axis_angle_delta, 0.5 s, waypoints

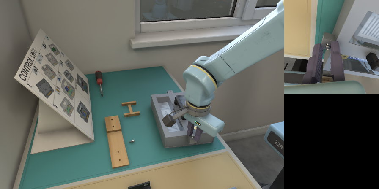R 483 -106 66, 0 0 -100, 41 -91 0, 16. Base. Camera 738 264 495, -21 -80 -57, -97 25 1

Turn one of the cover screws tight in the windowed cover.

position: 0.4 0.6 0.0; rotation: 0.00 0.00 1.00 62.4
base: 0.0 0.0 0.0
